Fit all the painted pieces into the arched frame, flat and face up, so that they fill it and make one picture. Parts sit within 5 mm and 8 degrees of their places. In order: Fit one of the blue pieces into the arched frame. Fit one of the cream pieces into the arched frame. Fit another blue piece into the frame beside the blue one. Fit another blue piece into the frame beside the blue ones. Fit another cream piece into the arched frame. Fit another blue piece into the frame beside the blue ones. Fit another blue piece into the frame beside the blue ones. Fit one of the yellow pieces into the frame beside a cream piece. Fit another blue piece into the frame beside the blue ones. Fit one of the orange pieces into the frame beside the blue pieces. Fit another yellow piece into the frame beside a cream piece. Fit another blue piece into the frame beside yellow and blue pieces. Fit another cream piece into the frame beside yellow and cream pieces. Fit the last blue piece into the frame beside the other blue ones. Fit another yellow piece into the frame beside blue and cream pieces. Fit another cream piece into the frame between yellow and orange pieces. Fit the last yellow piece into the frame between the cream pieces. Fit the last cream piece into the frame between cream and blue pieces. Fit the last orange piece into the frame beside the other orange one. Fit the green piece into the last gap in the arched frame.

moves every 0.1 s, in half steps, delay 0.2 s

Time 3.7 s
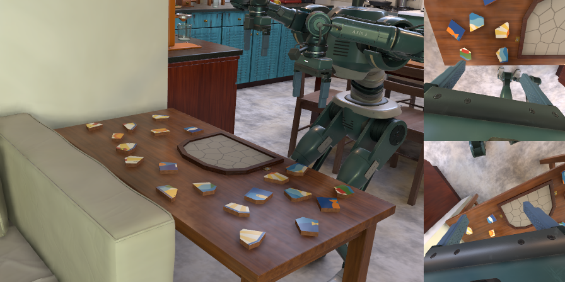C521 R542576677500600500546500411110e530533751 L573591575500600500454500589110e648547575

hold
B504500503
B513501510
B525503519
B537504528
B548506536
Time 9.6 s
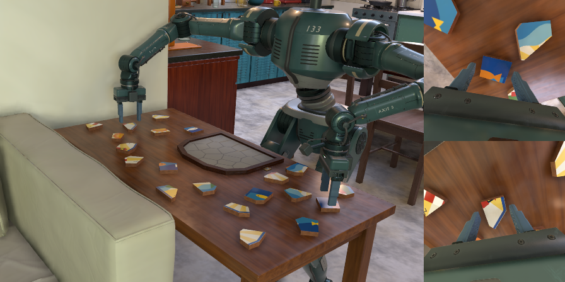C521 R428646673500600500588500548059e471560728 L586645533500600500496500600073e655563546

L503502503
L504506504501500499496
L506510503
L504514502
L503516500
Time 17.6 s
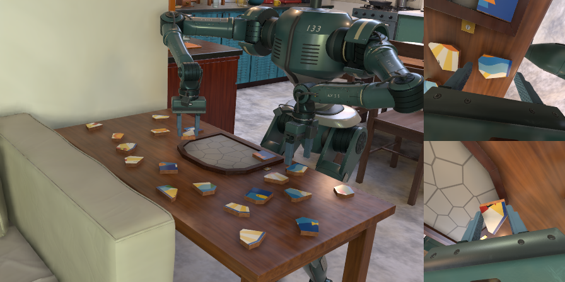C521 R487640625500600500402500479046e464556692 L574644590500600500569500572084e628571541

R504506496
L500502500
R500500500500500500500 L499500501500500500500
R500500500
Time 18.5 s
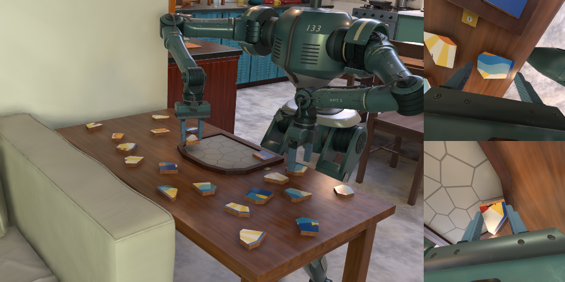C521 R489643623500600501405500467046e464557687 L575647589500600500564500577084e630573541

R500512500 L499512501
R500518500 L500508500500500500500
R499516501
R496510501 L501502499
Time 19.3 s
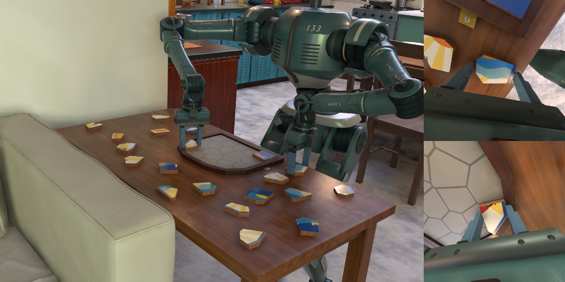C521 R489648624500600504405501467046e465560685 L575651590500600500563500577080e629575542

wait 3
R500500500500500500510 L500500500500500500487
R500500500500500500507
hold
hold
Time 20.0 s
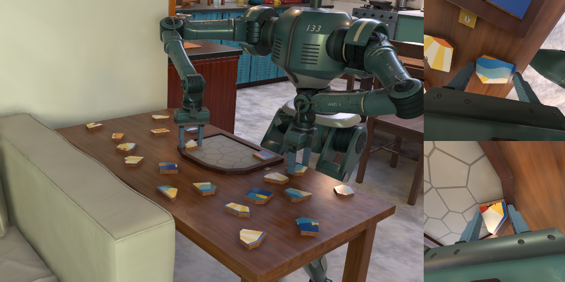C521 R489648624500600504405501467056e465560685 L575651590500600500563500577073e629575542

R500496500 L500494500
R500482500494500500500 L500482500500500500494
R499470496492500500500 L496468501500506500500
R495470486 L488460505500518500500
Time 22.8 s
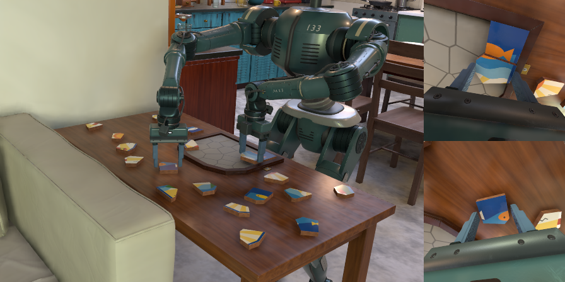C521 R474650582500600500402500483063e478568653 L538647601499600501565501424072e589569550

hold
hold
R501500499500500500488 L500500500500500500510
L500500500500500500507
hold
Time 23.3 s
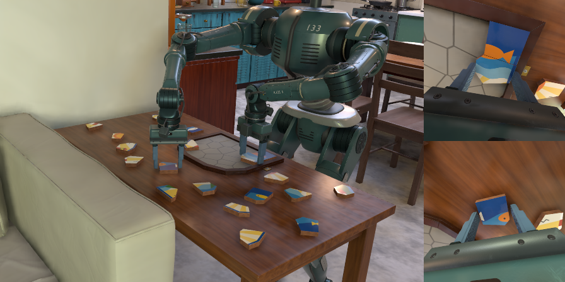C521 R474650582500600500402500483063e478569653 L538648601499600500565501424072e589570550

R500500500500500500494
R500492500 L500492500
R500478500 L501478499500500497500
R500466500497500500500 L500470492500492497500
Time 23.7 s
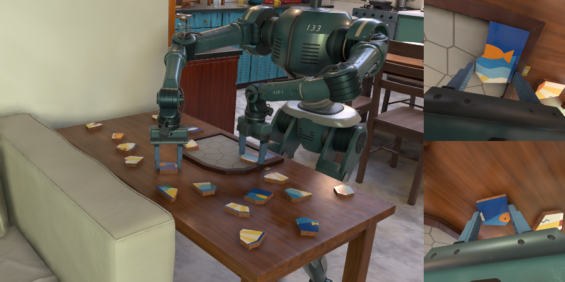C521 R474650582500600500402500483055e478569652 L538648601499600500565501424079e589570550

R501462501 L498470483499480499500
R504462504500496500500 L495478467499462499500
R515468508501486499500 L492490446500438500500e528492486
R530476519500470500500 L488498427500420500500e532494485
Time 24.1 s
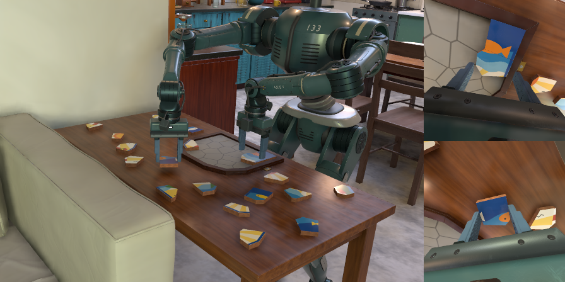C521 R474644582500600499402500483054e476565654 L538643599500600500571500429079e590567549

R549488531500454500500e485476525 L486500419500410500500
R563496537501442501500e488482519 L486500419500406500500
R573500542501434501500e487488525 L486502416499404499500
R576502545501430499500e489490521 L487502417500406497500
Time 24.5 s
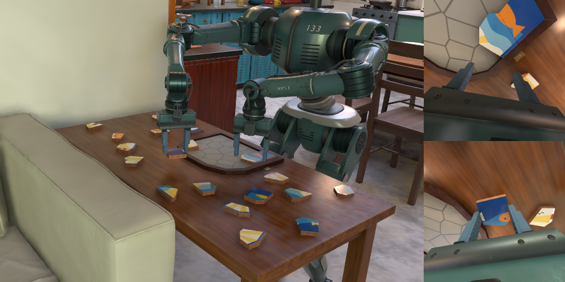C521 R481639586500600499408500462054e474560658 L536641584500600500598500479079e597566545

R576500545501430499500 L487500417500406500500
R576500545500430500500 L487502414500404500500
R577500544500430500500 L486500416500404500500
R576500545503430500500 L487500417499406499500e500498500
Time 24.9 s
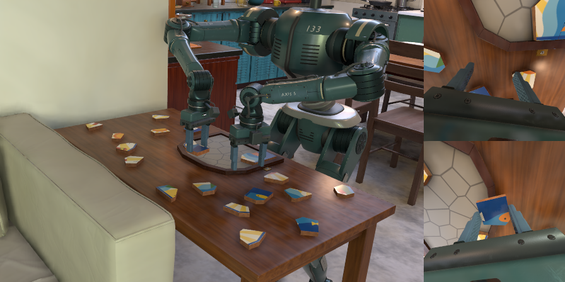C521 R497639596500600499440499420054e471558662 L533641566501600500587499550079e602567544

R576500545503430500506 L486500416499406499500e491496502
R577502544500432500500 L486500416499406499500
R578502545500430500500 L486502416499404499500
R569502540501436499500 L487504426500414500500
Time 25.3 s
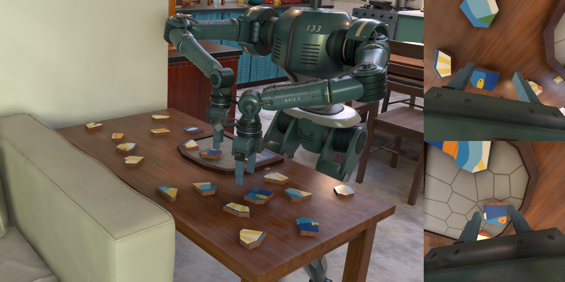C521 R514639606500600500490500401053e471556662 L530641547501600501531499595079e602567543

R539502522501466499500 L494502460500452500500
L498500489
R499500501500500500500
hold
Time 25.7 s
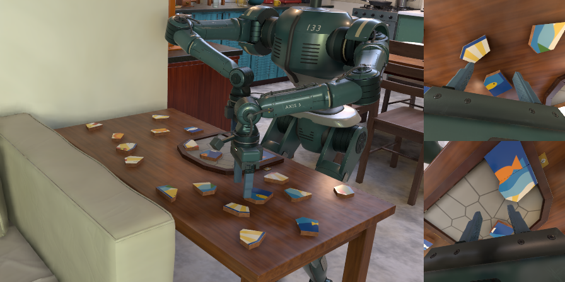C521 R528639614500600500532500405051e473556659 L528642532501600501474499597079e600569545

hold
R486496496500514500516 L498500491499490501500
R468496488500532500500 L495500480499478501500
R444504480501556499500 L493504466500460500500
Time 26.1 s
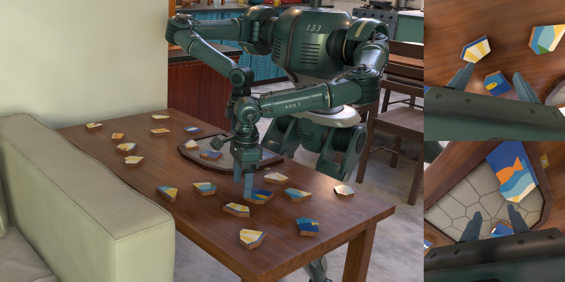C521 R528639614500600500532500405051e473556659 L528642532501600501474500597079e599569545

R428514474501576499500 L491508454500446500500
R428522474500574500500 L491514454500448500500
R442522480499560501500 L492518464500460500500
R461518487500540500500 L496518477500474500500
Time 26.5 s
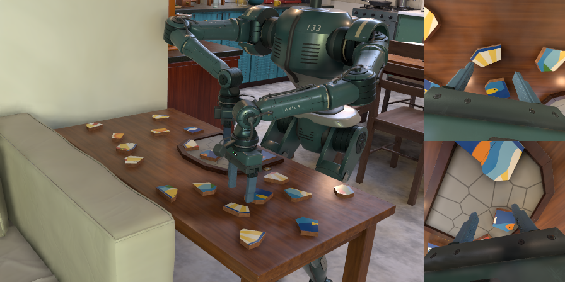C521 R516640610500600500492500400067e471558664 L527642525500600500448500585079e597571546

R478514493500522500500 L496514487500484500500
R492508497 L499508496
L501504499
hold
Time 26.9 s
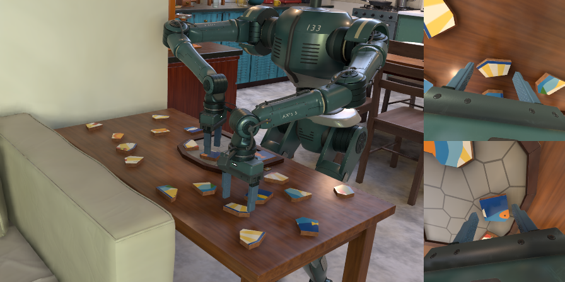C521 R507644607500600500460500408067e470561666 L525646519500600500430500571079e592573549

hold
R499504501
R499510501500500500496
R499514501
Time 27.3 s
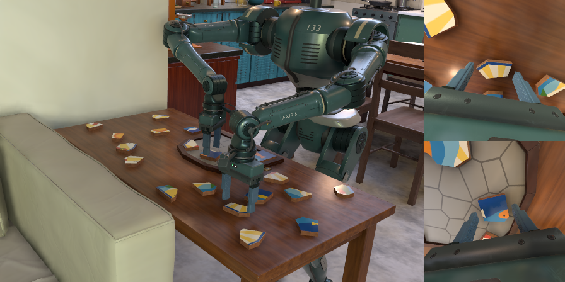C521 R507644607500600500460500408067e470561666 L525646519500600500430500571079e592573549

R500514500
R500512500
R500508500
R500504500
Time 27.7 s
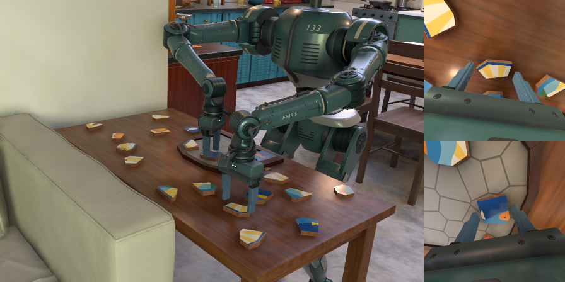C521 R507647607500600500460500408063e470562666 L525646519500600500430500571079e592573549

hold
hold
hold
R500500500500500500488
hold
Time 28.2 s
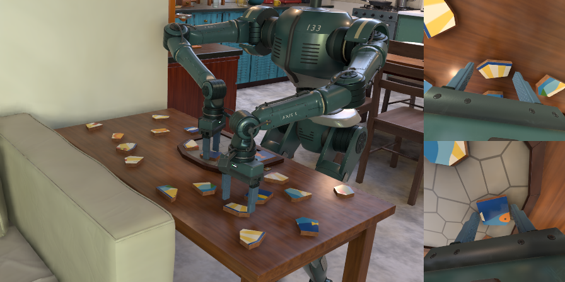C521 R507648607500600500460500408063e470563666 L525646519500600500430500571079e592573549

hold
hold
R500492500499500501494
R500478500
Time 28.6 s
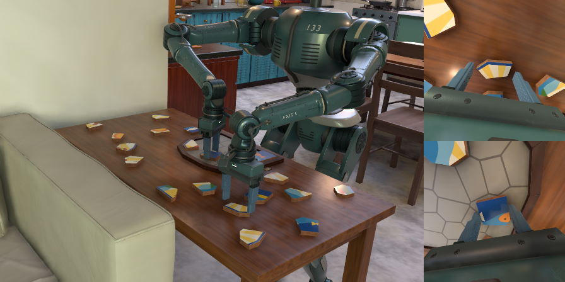C521 R507648607500600500460500408055e470563666 L526646519500600500430500571079e592573549

R508466503500492500500e497472503
R522460510500478500500
R544464519500458500500
R571470531501432501500
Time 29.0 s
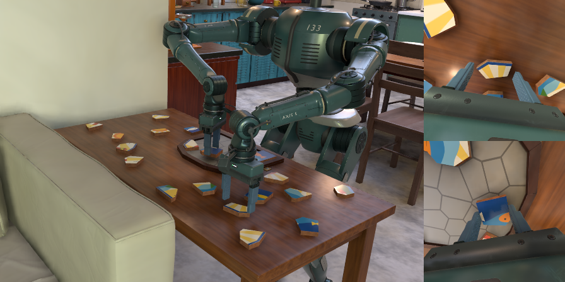C521 R507644607500600500462500407054e470560666 L525646519500600500430500571079e592573549

R590482537501414501500
R596504540503408500500
R587520537501414499500
R573524531501428499500
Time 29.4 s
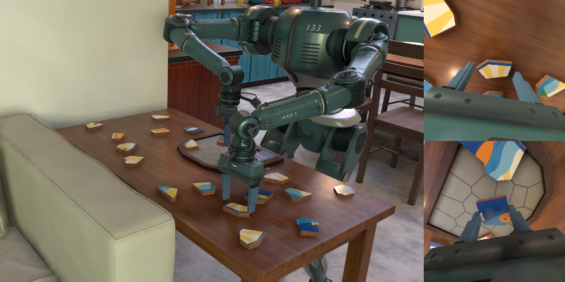C521 R522638613499600499509499400054e471556663 L526646519500600500430500571079e592573549

R551520521500450500500e520508466
R530516513500470500500e517500474
R514510506500486500500e506500489
R504504502
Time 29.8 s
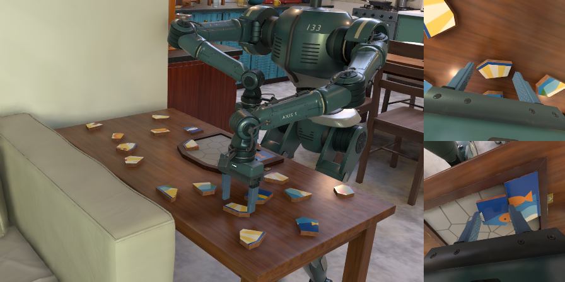C521 R538642620499600500560500420054e476558653 L525646519500600500430500571079e592573549

hold
hold
R500504500500500500500 L500504497
R500508503 L500510497499502501497
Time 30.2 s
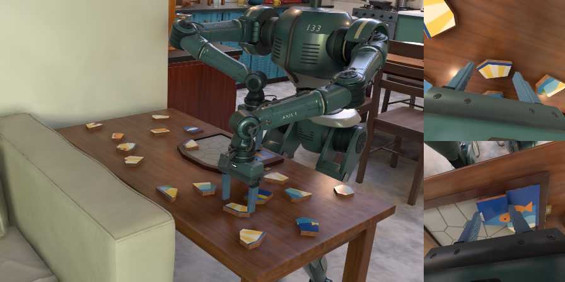C521 R540644621499600500565500424054e477559652 L525646519500600500430500571079e592573549

R500514503 L500514497
R500516500 L501514499
R503512497 L500510500
R504504496 L500508500
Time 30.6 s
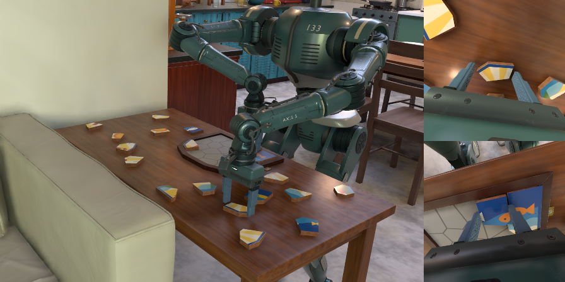C521 R540646621500600500565500424054e477560652 L526648518500600500430500572076e592574549

hold
hold
hold
R500500500500498500510 L500500500500500500488
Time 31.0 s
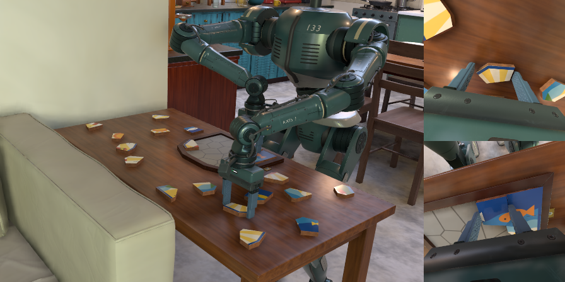C521 R540647621500600499565500424054e478561651 L526650519500600499430500572076e592575549

R500500500500498500508
hold
hold
R500492500 L500492500
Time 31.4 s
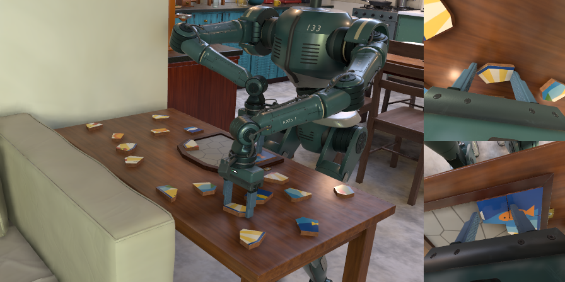C521 R540647621500600499566500424062e478561651 L526650519500600499430500572068e592575549

R500478500501500499500 L500478500501500499494
R496472504501508499500 L498464504e505476493
R488476511501520499500 L496460514
R478486520500538500507 L497462530500498500500
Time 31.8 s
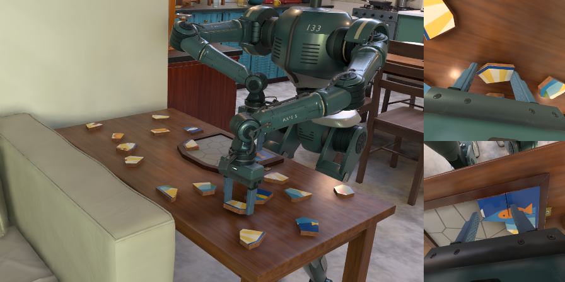C521 R540644621500600500565500424062e478560651 L526647519500600500430500572067e592574549

R464494532500558500500 L495468545500496500500
R451500541500576500500 L493478558500496500500
R445502547500586500500 L492488566500496500500
R444500548500592500500 L491496570500494500500
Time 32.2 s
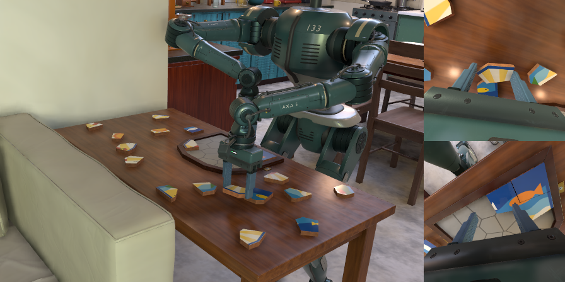C521 R534641626501600500535500406069e473558659 L525639526500600500429500570067e595570546

R446500548500592500500e475502589 L491500567500494500500e497494500
R444500548500590500500 L491502570501494499500
R444500548501590501500 L491500570501494499500
R444500548501592501500 L492500569500496500500
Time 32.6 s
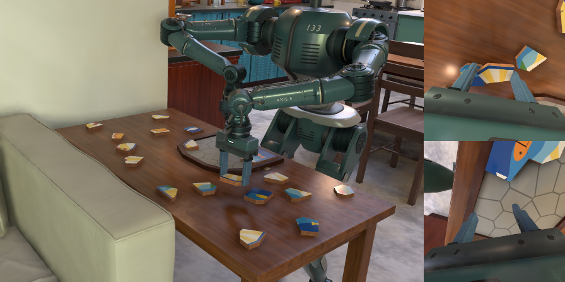C521 R521641637501600500466500406069e466560678 L522639542500600500426500567067e596568546

R444500548500592500500 L492498569500496500500
R444500548500590500500e506496599 L491500570500494500500
R444500548500590500500e514492593 L489500569501494501500
R445500547500590500500 L491500567503496500500
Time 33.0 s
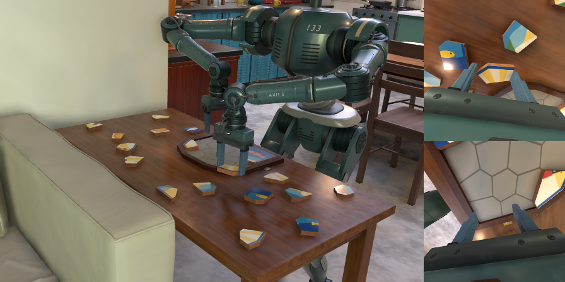C521 R509641648501600500413501450069e464561701 L520639557500600499423500564067e594569547

R446500548501590501500 L491498567501496499500
R445502550501590501500 L492500569500496500500e472498514
R447506545500586500500 L491504565500494500500
R454512539500576500500 L491508556
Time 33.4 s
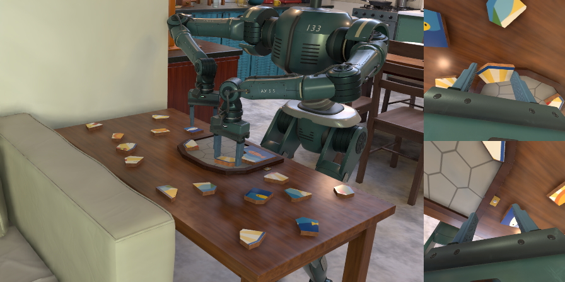C521 R496641658500600500402500518069e469561722 L518639573500600500421500561067e589570549

R463518531500560500500 L493516546500498500500
R473520521500542500500 L497520532500498500500
R484518515501524501500 L499518520
R493512507501512501500 L500510508
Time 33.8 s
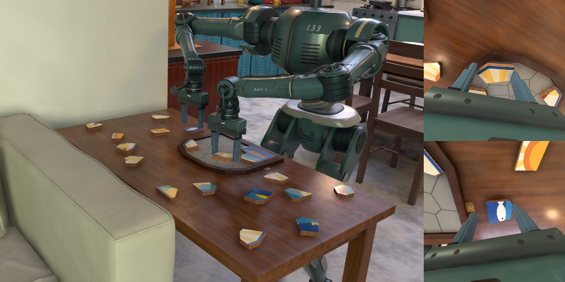C521 R487644666501600500424501565069e475561735 L516641584500600500419500559067e584571553

hold
L500500500500498500500
hold
hold
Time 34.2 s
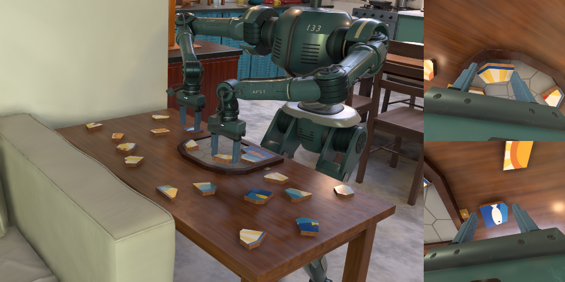C521 R485646668500600501430500572069e475561736 L516643586500600500419500559067e582573554

R501504501 L500504497
R503508503499500501496 L502508496
R503512503 L500508497
R503514503 L499506499
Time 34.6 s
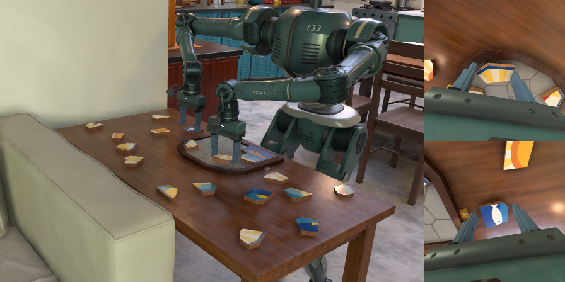C521 R486647668500600500430500571068e475561736 L516644586500600500419500558067e583573554

R500512500 L500512500
R500508500 L500518500
R500504500 L499516499
R500502500 L500512497
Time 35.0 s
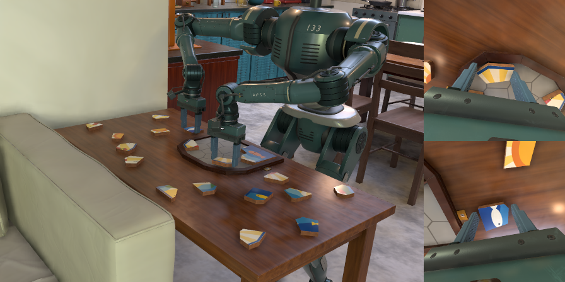C521 R486649668500600500430500571065e475562735 L516646585500600500419500558067e583574554

L500506497
hold
hold
R500500500499500499487 L499502499500500500510
L499502499500500500507
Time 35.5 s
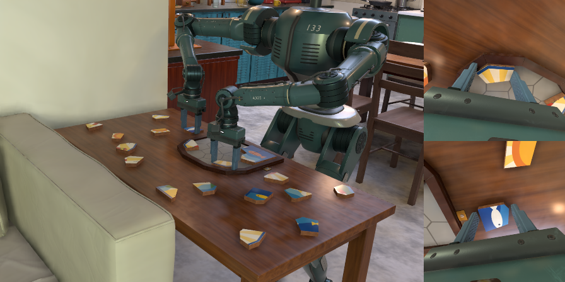C521 R486650668500600500430500572065e475562735 L516648585500600500419500558067e583576555

hold
hold
R500492500 L501494499
R500478500501500499495 L501480499
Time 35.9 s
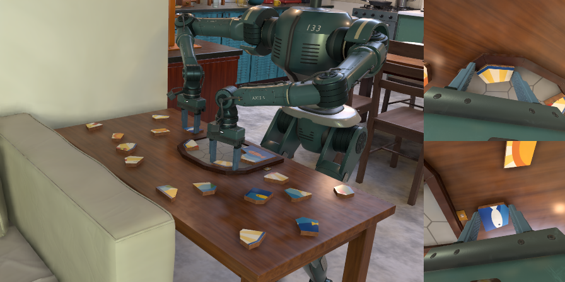C521 R486650668500600499430501572056e475562736 L516648585500600500419501558074e582576555

R507466493501494499500 L506468495501492501500
R519460485500484500500 L519466485501480501500
R537464469500466500500 L541476468500462500493e541480471
R558470451500446500500e465494434 L562490449500440500500
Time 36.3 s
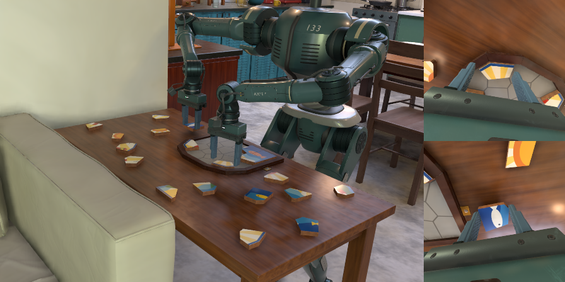C521 R487644667501600500428501569056e476561736 L517644584500600500416500554074e584574554

R573478437500432500500e456494400 L578500435500422500500
R582490429500422500500 L590502427501412499500
R587498427500418500500 L593500424501406499500
R592500426500418500500 L596500421500404500500
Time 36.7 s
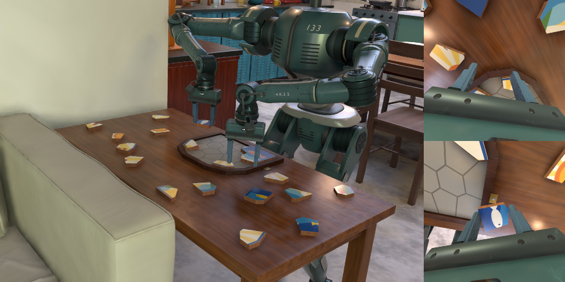C521 R500639656500600500405500532056e469560723 L532642572499600500400499508067e598571546

R587500427499420499500 L593502424500408500500e607490487
R584500429499422499500 L590508427501410499500
R574506439500432500500e521504374 L577512436501422499500
R561516451500446500500e525506399 L564518448500436500500
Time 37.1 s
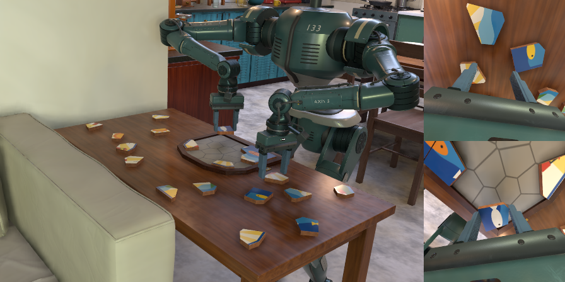C521 R520639640500600500405500470056e464562691 L553642555499600500420499440067e623570541

R541518465499462499500 L543520464499456499500
R525516480499476499500 L527518479500474497500
R512510489500488500500 L512510489500488500500
R504504496 L504504496500496500500
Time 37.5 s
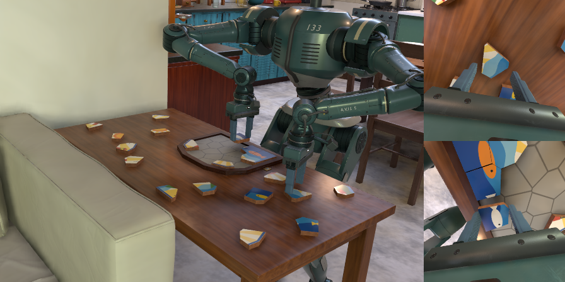C521 R532642630500600500422501437056e469564668 L566646545500600500452500412067e638570542

hold
hold
L500500500500500500500
R500502500 L500502500
